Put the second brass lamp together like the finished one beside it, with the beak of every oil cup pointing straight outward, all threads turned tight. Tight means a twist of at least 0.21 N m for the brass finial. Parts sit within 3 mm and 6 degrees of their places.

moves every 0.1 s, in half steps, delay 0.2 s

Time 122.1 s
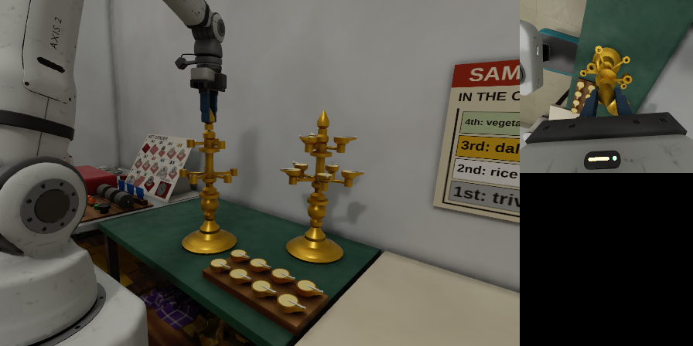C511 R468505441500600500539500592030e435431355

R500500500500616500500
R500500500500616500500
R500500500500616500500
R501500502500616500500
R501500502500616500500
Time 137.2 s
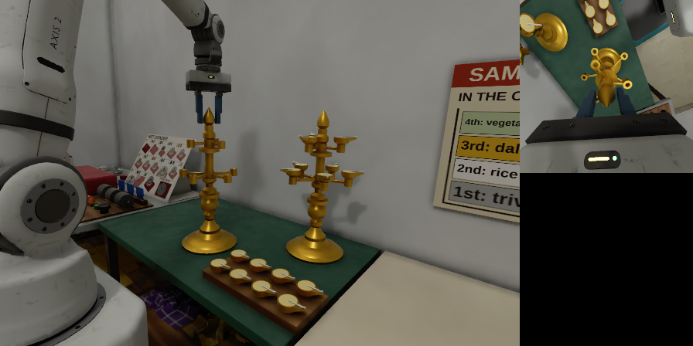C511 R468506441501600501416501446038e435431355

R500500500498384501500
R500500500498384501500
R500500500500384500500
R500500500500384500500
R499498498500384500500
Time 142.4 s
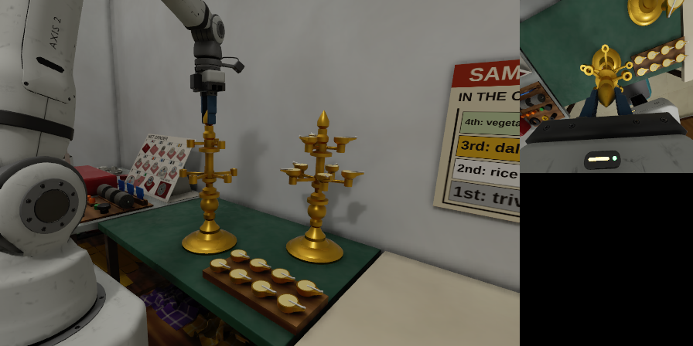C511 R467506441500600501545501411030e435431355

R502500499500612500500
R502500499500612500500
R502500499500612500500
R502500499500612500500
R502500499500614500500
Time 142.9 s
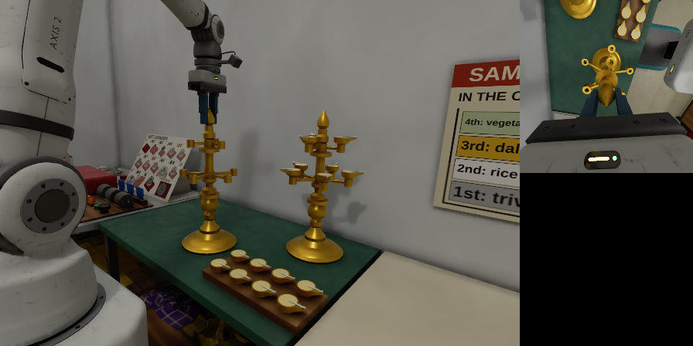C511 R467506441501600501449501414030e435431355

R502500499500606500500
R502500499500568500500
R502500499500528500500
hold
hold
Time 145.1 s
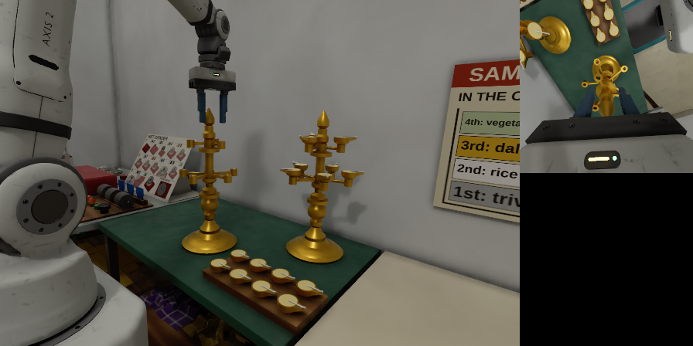C511 R472506433501600498419500442045e435430351

R551534473498424497500
R550538474498424497500
R547542473498424497500
R541544475500424496500
R534548474500424496500
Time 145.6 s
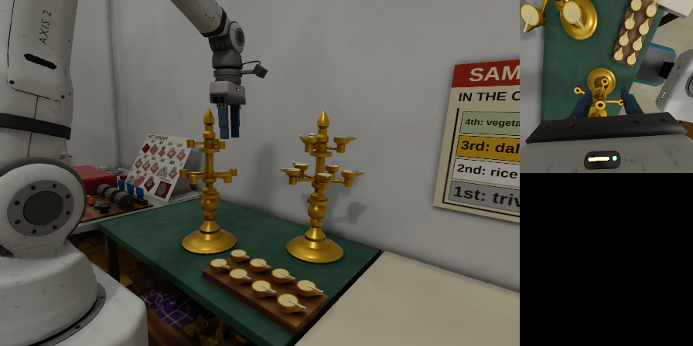C511 R485515425505600499474500403053e437430349

R526552474500424496500
R522554475502424496500
R516554476502424496500
R510554478502424496500
R507554481502426496500
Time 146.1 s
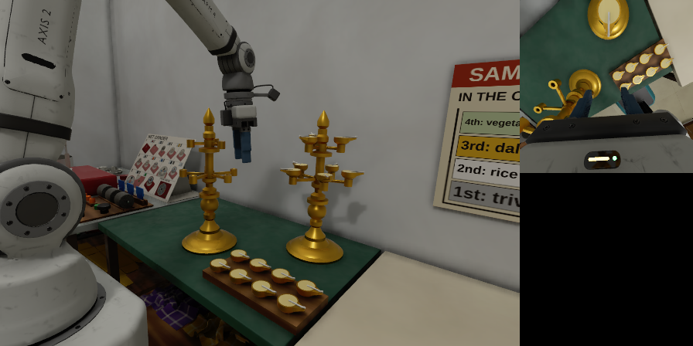C511 R493529419508600504541501409053e439430349

R506552482502428496500
R502550485503430498500
R500550486503432498500
R499550487503434498500
R497548488503434498500
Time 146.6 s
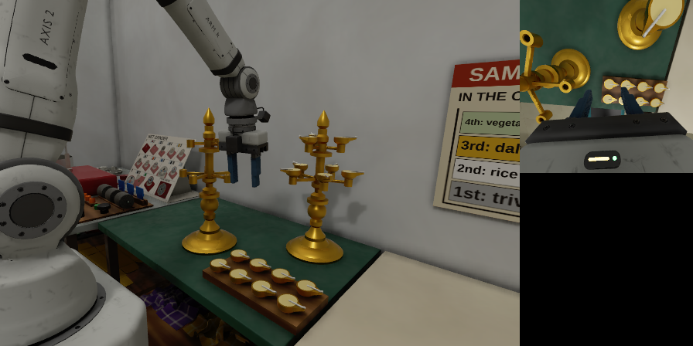C511 R494542414506599511588500452053e441431350

R495546489504436500500
R494548490503436501500
R495548492503436501500
R494548490503436501500
R494548490504436500500
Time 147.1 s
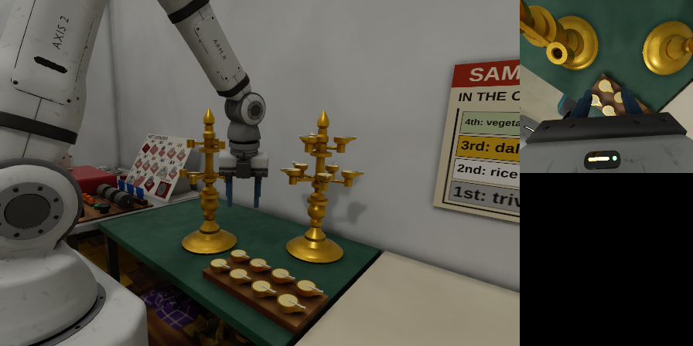C511 R493555411498599515600500509053e447432354

R493548488506436501500
R492546491504438502500
R495542492503444501500
R496534493503456501500
R496522493501468502500
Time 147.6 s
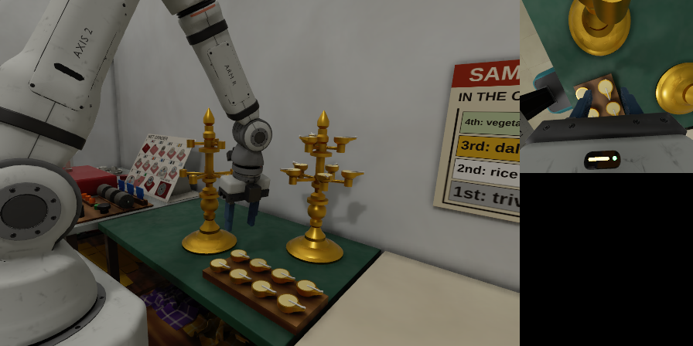C511 R491568409488598515579500561053e456436360

R498510497
R500504500500494500500
R500500500
hold
R500502500
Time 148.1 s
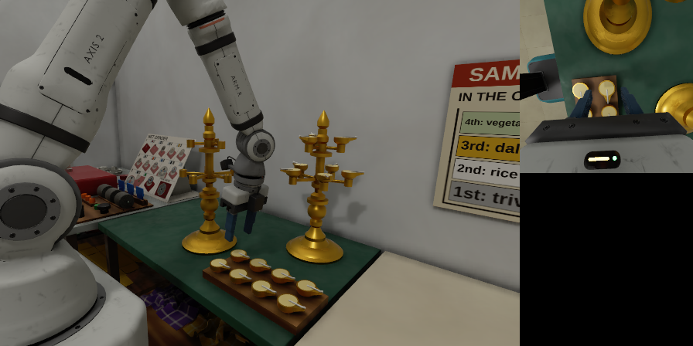C511 R491572408485598513566500575053e460439364

R500518500
R500536500
R500548500
R500552500
R499544498
R499532498
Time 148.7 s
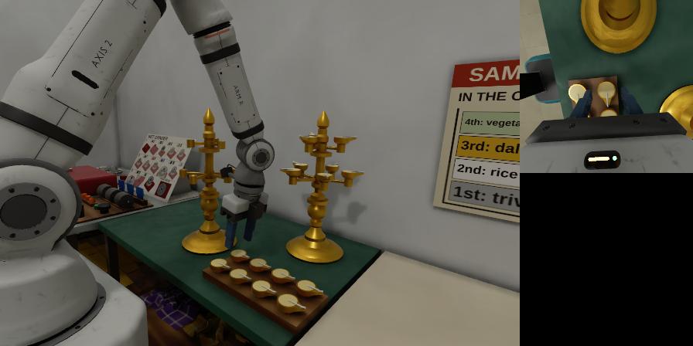C511 R491579408485598513566500575053e464442367

R499516498
hold
hold
R500498500500498500474
hold
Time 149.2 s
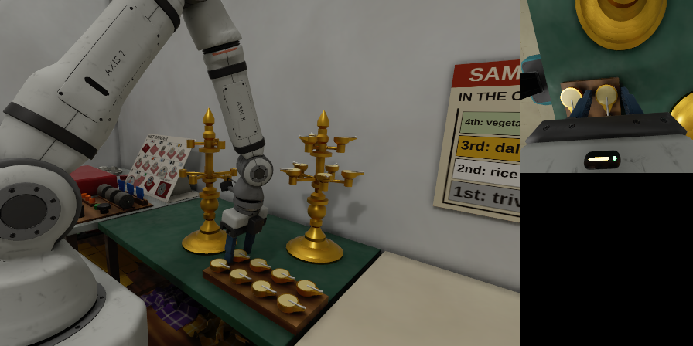C511 R491586408485598513566500575053e468446371

R500500500500500500500
hold
hold
hold
hold
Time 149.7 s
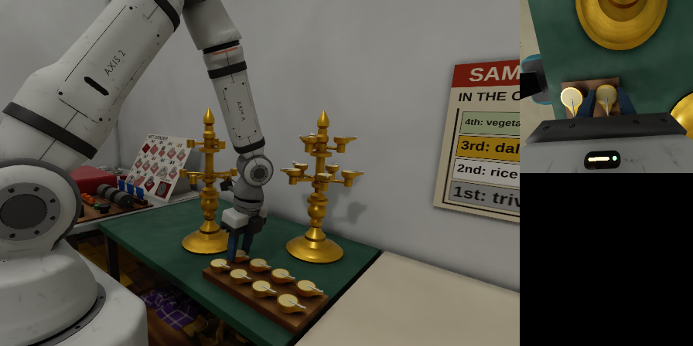C511 R491586408485598513566500575039e468446371

hold
R500482500
R500464500
R498440504
R496424509
R495410515
R494402520
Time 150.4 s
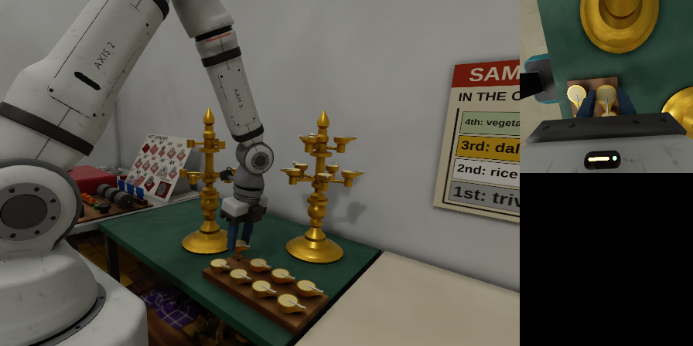C511 R491577408485598513566500575039e464442368

R491400524
R490400525501498502500
R489402528
R487404532
R482412542
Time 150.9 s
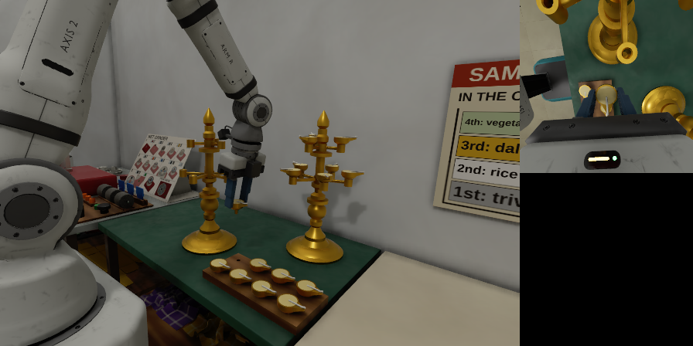C511 R488551414485598513565500576039e450434356

R477424547
R477442547500500500500
R480462543
R485482533500500500500
R491498520
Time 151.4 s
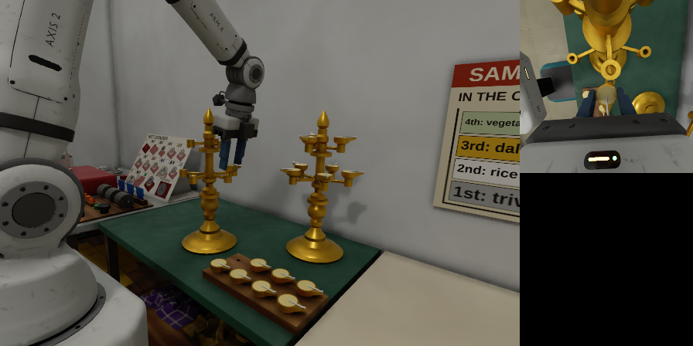C511 R483532425485598513565500576039e442431352

R495504508
R499502503
hold
R500500500
hold
R500504500
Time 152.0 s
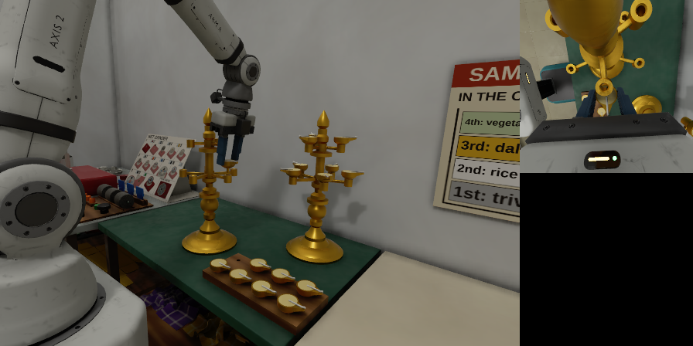C511 R482531428485598513565500576039e442431354

R500508500
R500512500
R500512500500498500500
R500510500
R500510500
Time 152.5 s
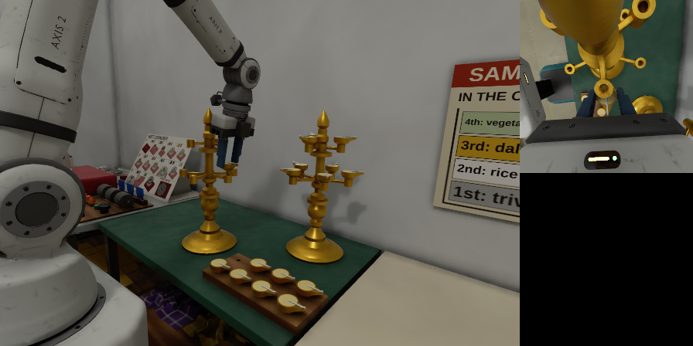C511 R482533429485598513565500576039e443432354

R499510498
R500510500
hold
R500502500500500500513
hold
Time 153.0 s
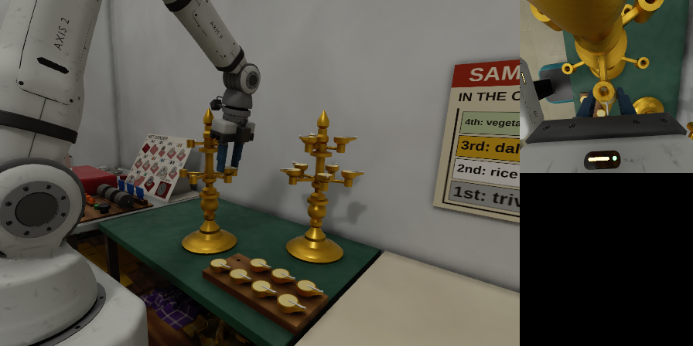C511 R482536429485598513565500576039e443432355

hold
hold
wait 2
R505486497
R511474491
R519478486500502500500
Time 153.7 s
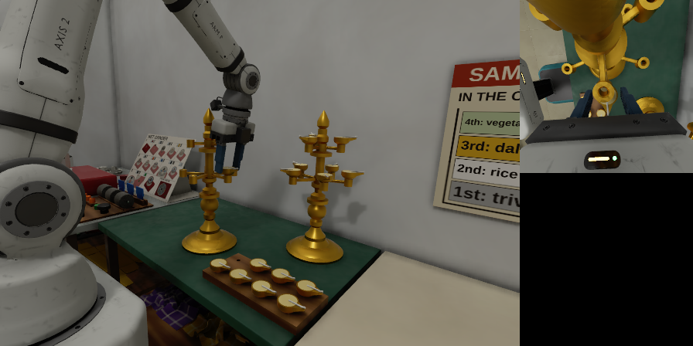C511 R482536428485598513565500576052e444432356

R523496481
R530520472
R535540462
R538560451
R537572446500502500500
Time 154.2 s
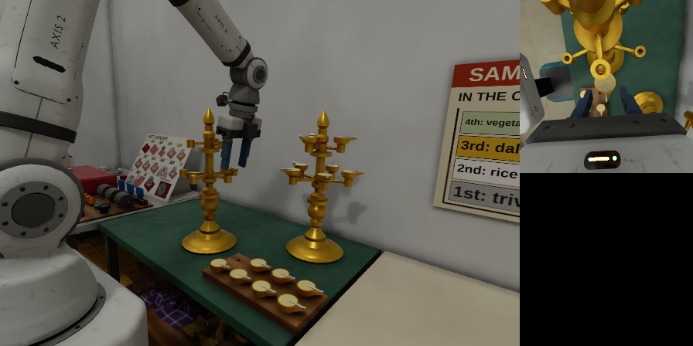C511 R487534424485598513565500576052e444432354

R533578444
R532580442
R530582442
R529580444
R527572448
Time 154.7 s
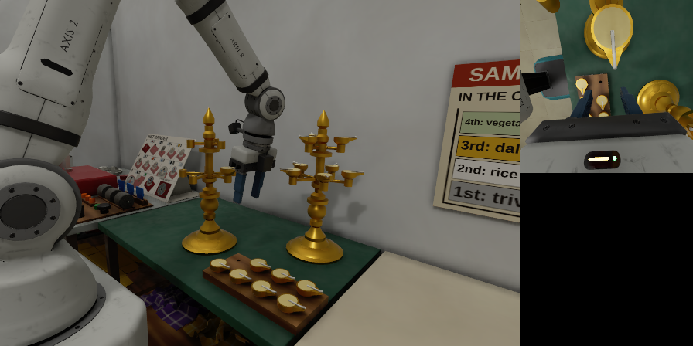C511 R496552411484598513566500575052e453434356

R522562456
R518546468499502498500
R512530478
R505514490
hold
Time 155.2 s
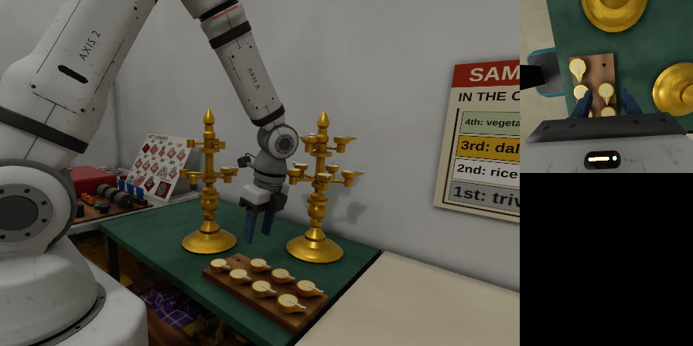C511 R502570398485598513566500575052e464439359

R500500500
hold
R500502500
R500518500500498500500
R500536500
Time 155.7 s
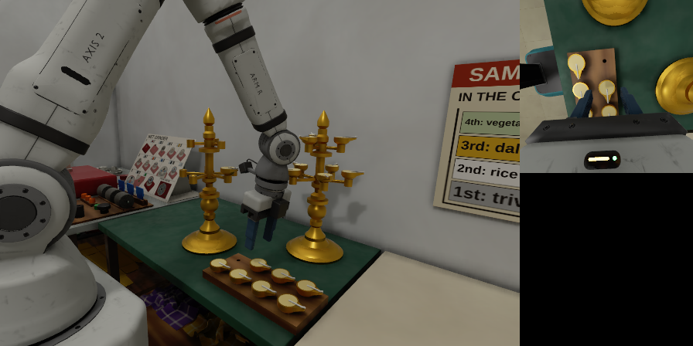C511 R503572397485598513566500575052e466440359

R500550500
R500554500
R499546498
R500532500
R500514500
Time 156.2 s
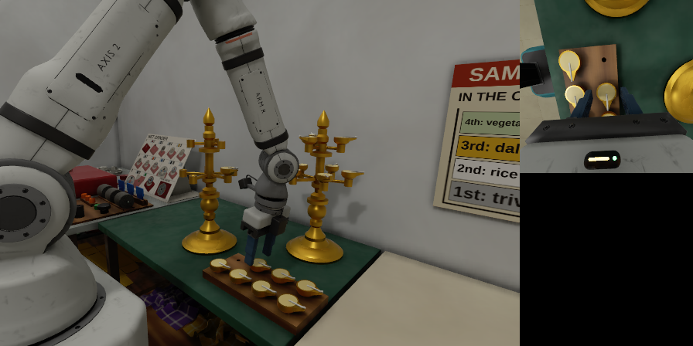C511 R503583397485598513566500575052e472444363

R500504500
hold
R500500500500500500475
hold
hold
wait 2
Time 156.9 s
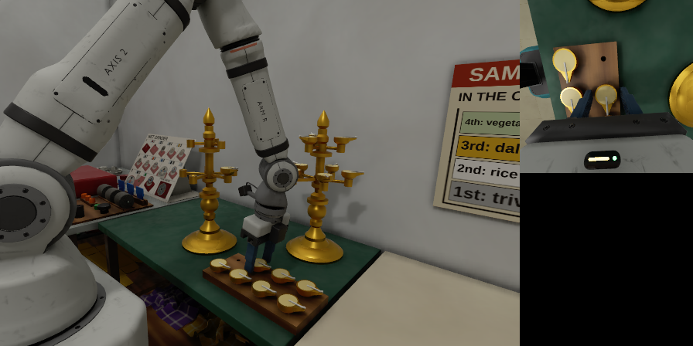C511 R503586397485598513566500575049e475447365

hold
hold
hold
R500480500
R497460502500502500500
R486438508500510500500
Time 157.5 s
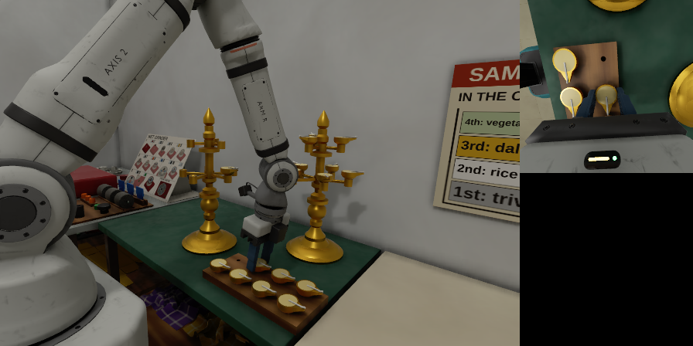C511 R503586397485598513566500575039e475447365

R473424517500522500500
R458418526500536500500
R444418535500548500500
R442420539500552500500
R442424539500552500500
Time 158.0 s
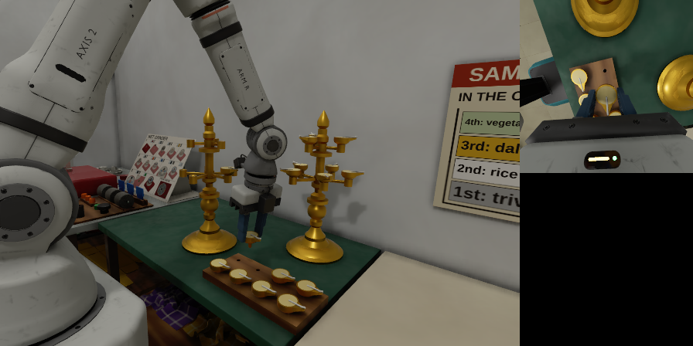C511 R497568401488598515579500561039e461438358

R444428535501550502500
R446432534501548502500
R449436532501546502500
R449440532501546502500
R451444531500546500500
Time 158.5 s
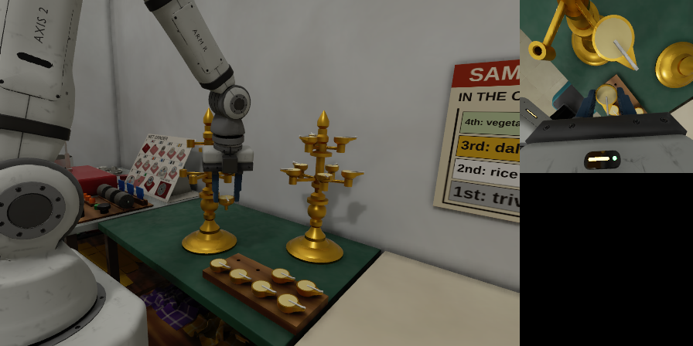C511 R482549411496598519598500520039e440430347

R449446532500544500500
R449450532501542502500
R449456532501540502500
R454466529500536500500
R461476524500530500500
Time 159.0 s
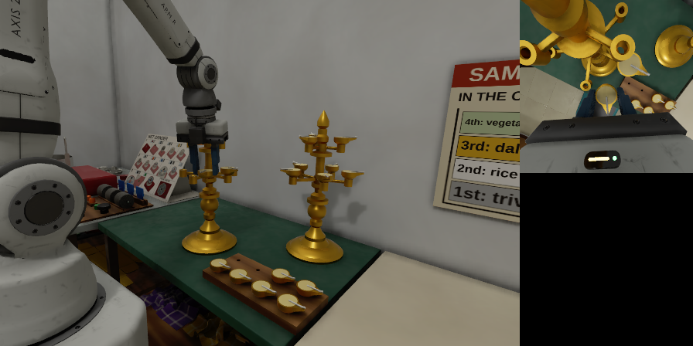C511 R468535419504598520598500481039e430428338

R473490517501520502500
R483500511501512502500
R493504504500506500500
hold
hold
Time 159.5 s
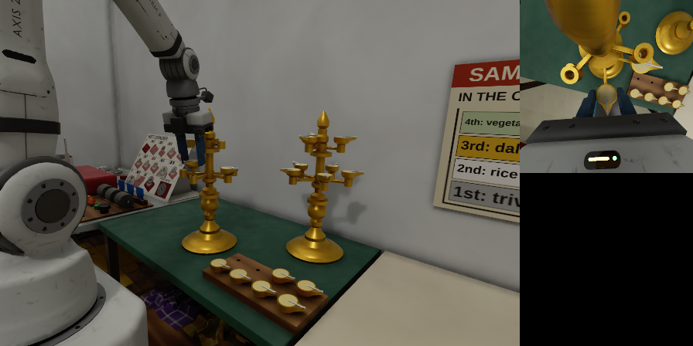C511 R461531424508598519593500462039e429428336

hold
R500502500
R500506500
R500510500
R500510500
R500510500
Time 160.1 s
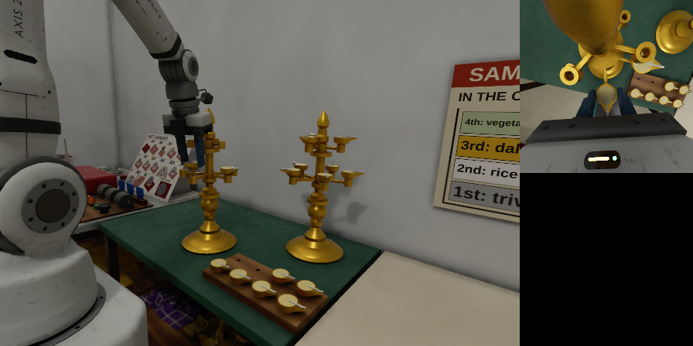C511 R461532424508598519592500462039e429428337

R500510500
R500510500
R500510500
R500508500
hold
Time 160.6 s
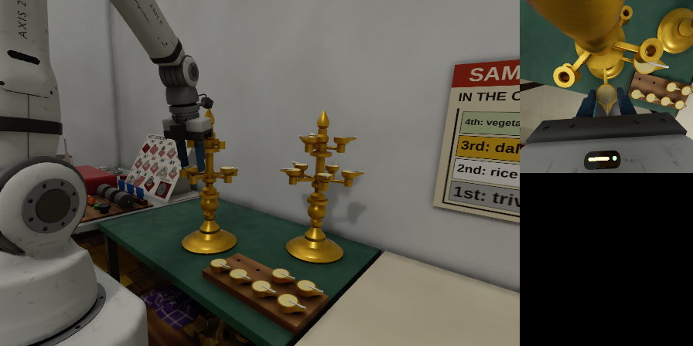C511 R461535424508598519592500462039e429428339

R499502498500500500513
R499500498
hold
hold
hold
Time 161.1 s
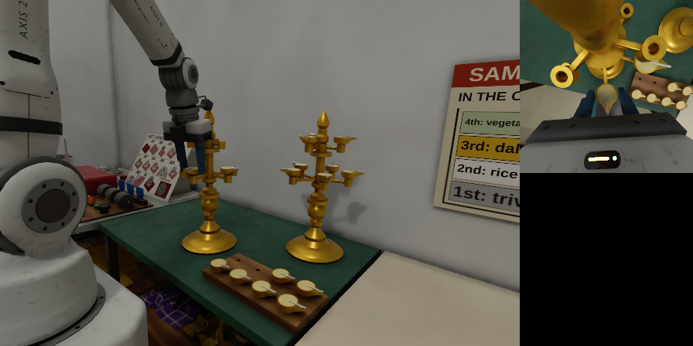C511 R460536424508598519592500462048e430428339

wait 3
R504484495
R508468490500498500500
R520464483500492500500
R535472476500488500500
R554488469501482502500
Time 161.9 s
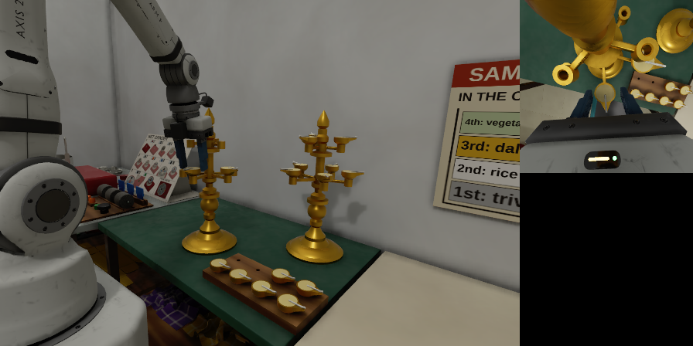C511 R461533423508598519593500462052e429428337

R566506461502478499500
R573530454500476500500
R574546452500474500500
R572558453500472500500
R569564452499472498500
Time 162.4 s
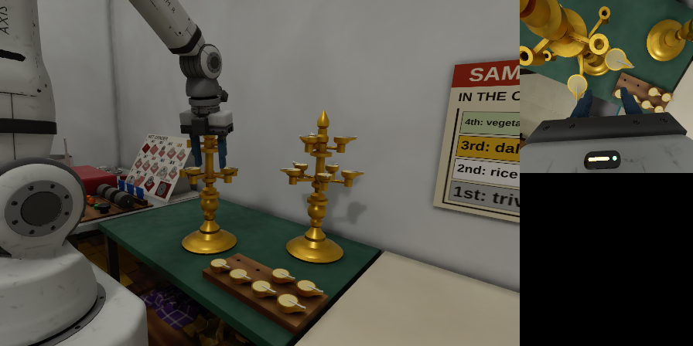C511 R475532414504598520598500478052e429428335

R567566453499474498500
R566568454499474498500
R566568454499472498500
R564570455499472498500
R565568457499474498500
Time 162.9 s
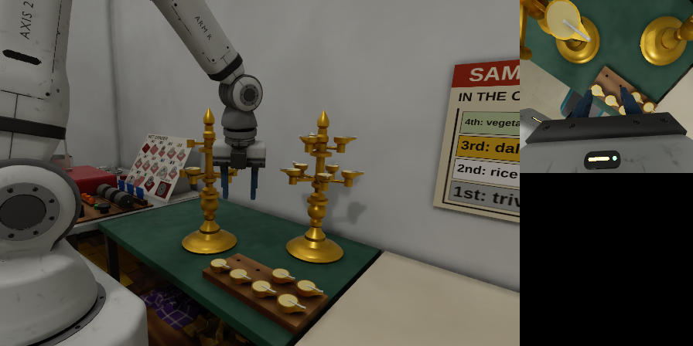C511 R493548402499598521600500502052e441430344

R564566455499474498500
R557560460499476498500
R550552467499480498500
R536540475500484500500
R526526481500490500500
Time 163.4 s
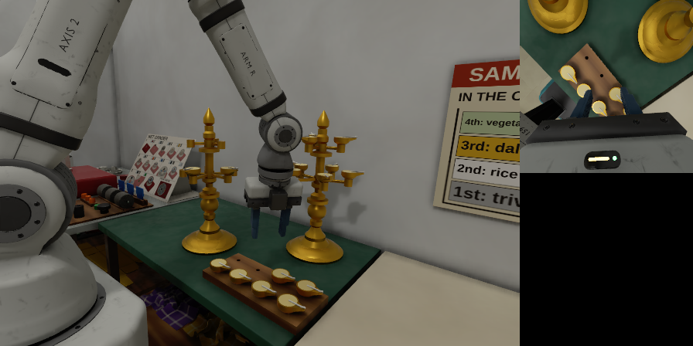C511 R510566390495598520597500526052e461436351

R513514490
R503504498499498498500
hold
R500498500
R500502500
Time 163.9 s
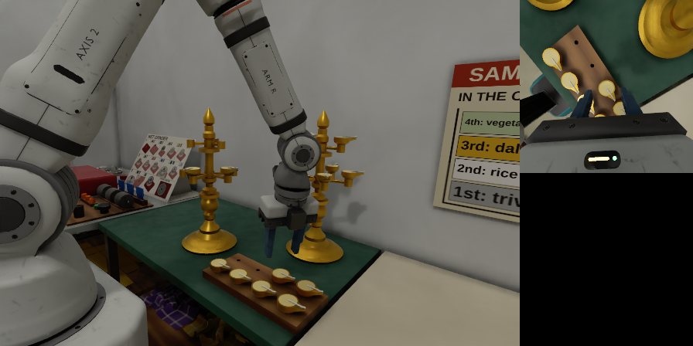C511 R516572386493598519594500534052e470440352

R500518500500498500500
R500536500
R500550500
R499552498
R499544498
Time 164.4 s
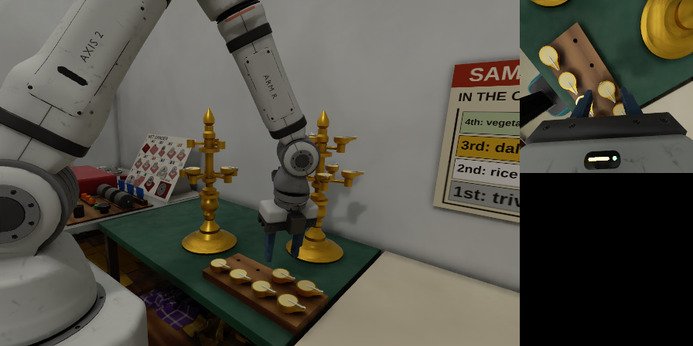C511 R516576386493598519594500535052e472441354

R500532500
R500516500
hold
hold
R500500500500500500475
